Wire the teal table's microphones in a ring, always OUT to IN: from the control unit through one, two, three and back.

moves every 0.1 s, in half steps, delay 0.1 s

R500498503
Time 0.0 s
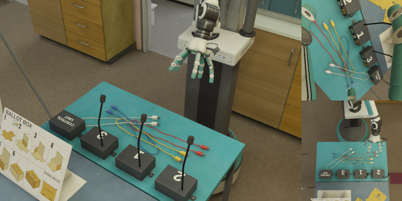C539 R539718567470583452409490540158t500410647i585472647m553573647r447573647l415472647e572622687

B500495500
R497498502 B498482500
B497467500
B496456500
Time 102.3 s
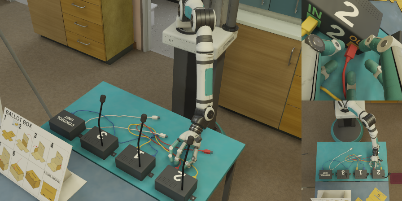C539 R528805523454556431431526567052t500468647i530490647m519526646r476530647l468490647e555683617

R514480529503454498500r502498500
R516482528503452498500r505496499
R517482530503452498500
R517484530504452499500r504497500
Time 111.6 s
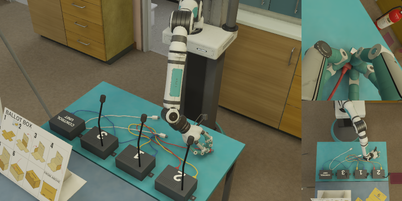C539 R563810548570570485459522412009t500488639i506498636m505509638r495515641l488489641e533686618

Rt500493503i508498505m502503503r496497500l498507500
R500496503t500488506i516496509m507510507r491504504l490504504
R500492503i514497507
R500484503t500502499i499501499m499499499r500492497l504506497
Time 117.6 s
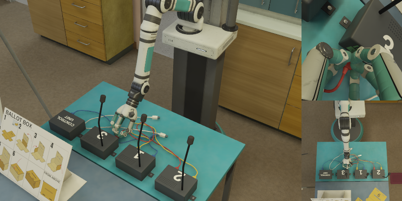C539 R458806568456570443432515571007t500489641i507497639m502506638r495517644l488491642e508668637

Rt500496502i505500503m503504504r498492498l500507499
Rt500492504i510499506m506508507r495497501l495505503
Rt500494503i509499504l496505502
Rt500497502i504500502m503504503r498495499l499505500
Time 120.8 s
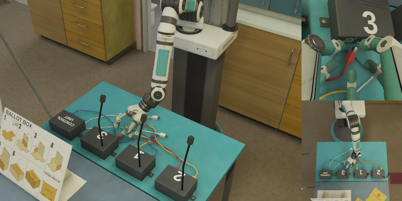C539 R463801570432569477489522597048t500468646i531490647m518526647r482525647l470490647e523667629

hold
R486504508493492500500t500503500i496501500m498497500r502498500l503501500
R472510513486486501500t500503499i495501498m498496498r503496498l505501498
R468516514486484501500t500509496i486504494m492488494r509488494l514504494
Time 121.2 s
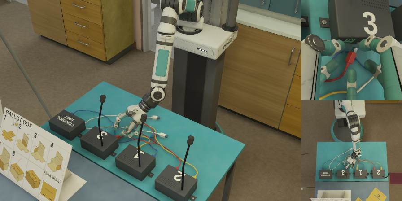C539 R462801571432568474487524596046t500469646i530491647m518526647r482525647l470490647e522667630

R473518510486484501500t500501500i499500500m500499500r500499500l501500500
R480520507490490500500t500504499i494502498m497495498r503495498l505502498
R486520505496496501500t500496502i505498503m503505503r496505503l495499503
R492518503t500498502l496499502
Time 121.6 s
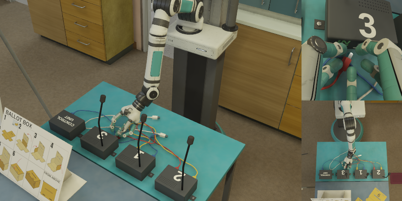C539 R457805572435565461478533592034t500474645i523492645m514519644r486519645l477492644e515670631

R495514504
R496504505
R497498510
R497494510i501500500
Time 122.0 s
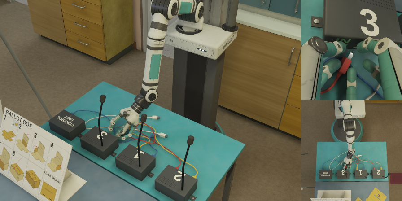C539 R455808573435565460477533592041t500472647i526491647m516523646r483523647l474491646e513673631

R496494511
R496494511
R497494512
R497494512
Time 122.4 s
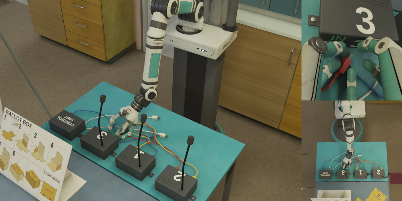C539 R455808574435565460477533592041t500471647i527491647m516523646r483523647l473491646e513672631

R496496511
hold
R498498504
hold
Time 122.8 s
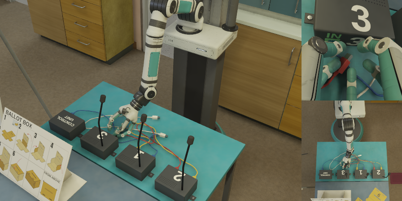C539 R454807576435565460477533592041t500471647i527491647m516523646r483523647l473491646e512671632

hold
hold
R498496507
R495492514
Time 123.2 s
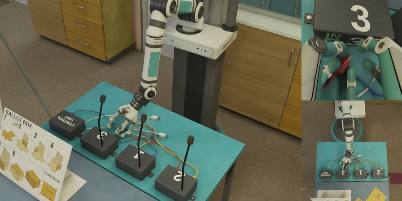C539 R454807576435565460477533592041t500471647i527491647m516523646r483523647l473491646e512671632

R495494516
R496498515
R496500515
R495500514
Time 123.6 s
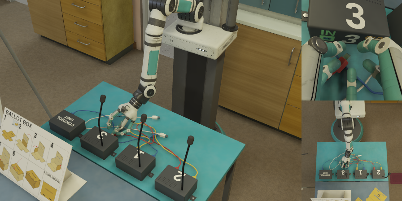C539 R453806579435565460477533591041t500471647i527491647m516523646r483523647l473491646e511670634

R497500510
hold
Rl499501501
hold
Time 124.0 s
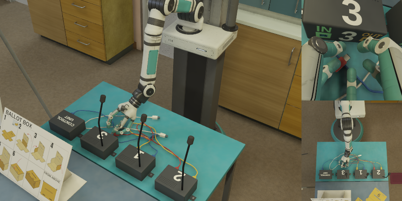C539 R453807580435565460477533591041t500471647i527491647m516523646r483523647l474491646e511670634

hold
R502500503l498500500
R505500504
R509502506
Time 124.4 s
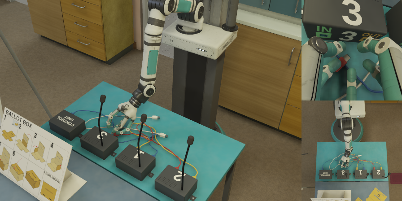C539 R453807580435565460477533592041t500471647i527491647m516523646r483523647l474491647e511670634

R512500506
R512500506l497500501
R511498504
R510490503
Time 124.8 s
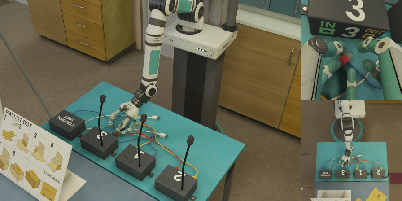C539 R455807581435565460477533592041t500471647i527491647m516523646r483523647l473491646e512670633

R507484500502502499500t500499500i501500500m501501500r499501500l497500501
R506484495504514499500t500497500i503499500m502503500r498503500l497499500
R507488492506526498500i503499500l498499500
R511492492510532497500
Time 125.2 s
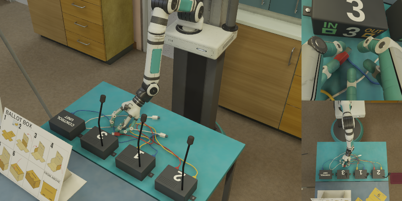C539 R457805581433566466484531594045t500470647i529491647m518525646r482524647l470491647e516668632

R513496490510534497500
R514498489510532497500
R511500492509528498500
R508500497506520498500
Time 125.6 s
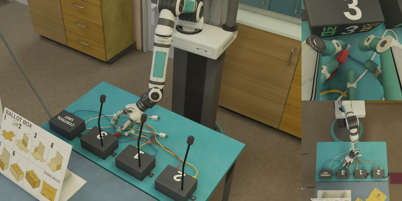C539 R459804579429569486505525597047t500468647i530490647m518526647r481526647l469490647e521669629

hold
hold
hold
R494496502492494503500
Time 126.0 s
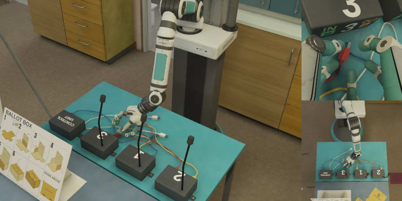C539 R460805578428570494514522597048t500468647i530490647m518526647r481526647l469490647e523671627

R487496502485488506500
R482500503480482507500
R481504502478480507500
R486508501482484506500
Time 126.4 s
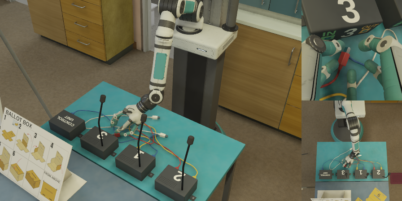C539 R458804578427566482505531595048t500468647i530490647m518526647r481526647l469490647e521670628

R490510503488488504500
R494512502492494503500
R497512502t500502500i498501500m499499500r501498500l503501500
R498510501t500503499i497501499m499497499r502497499l504501499
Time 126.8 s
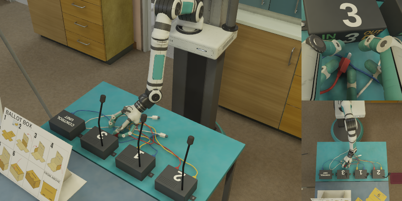C539 R456807577427561469495541591048t500468647i530490647m518526647r481526647l469490647e517673629

R501504502t500508497i491503497m495492497r506492497l510503496
R502502503t500503500i498501500m499498500r502498500l503501500
R502502503t500503501i497501501m498498501r502498501l503501501
R502502503t500502501i498501501m499499501r501499501
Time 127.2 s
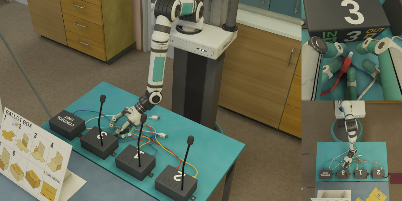C539 R456809577427560469495541591036t500474646i525492646m516522645r485521646l476492646e517675628

Rm498497500l502501500
R501500502t500505498i493502497m496495498r504494497l507502497
Rt500509496i488504494m493490495r508489494l513504494
Rt500514492i481506489m489484489r512483489l520507488
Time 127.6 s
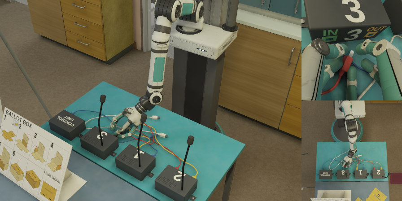C539 R456809577427560469495541591031t500477646i522493646m514519646r486519646l478493646e517675628

Rt500516491i479507486m487482486r513480485l523510485
Ri486505490m491488490
Rt500508496i491504494m493491493r506484490l516511488
Rt500507495m492490492
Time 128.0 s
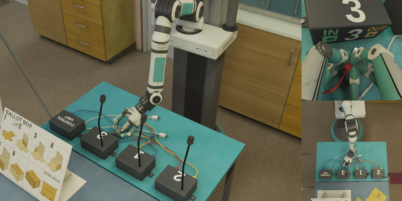C539 R456809577427560469495541591009t500488641i507497638m507509639r497514641l488491642e517675628

Rr505483490
Ri491503494
R500494503
R500490503r504483490
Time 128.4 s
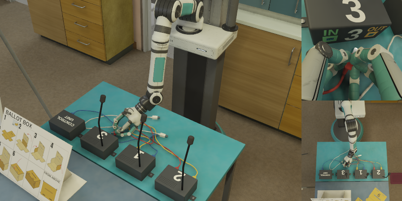C539 R456809577427560469495541591009t500488640i507497638m507508639r497514641l488491642e517675628

R500484503
R500476503
R500472503l516512488
R500480503
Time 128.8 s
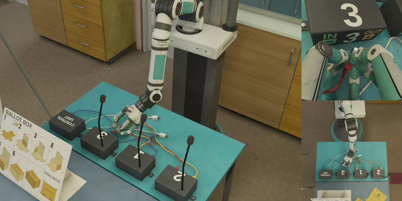C539 R456805577427561469495541591009t500488640i507497638m507508639r497514641l488491642e517672629

hold
hold
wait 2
R513488500500494500500l516512487
R526476498500484500500
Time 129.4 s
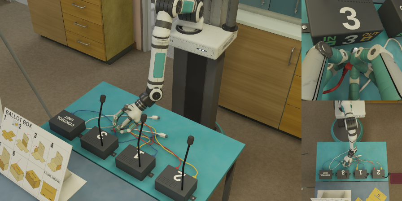C539 R456804577427560469495541591009t500488640i507497638m507508639r497514641l488491642e518670630

R538468494499470498500r503483490
R548468491500456497500
R560472487500444497500
R569476486500436497500
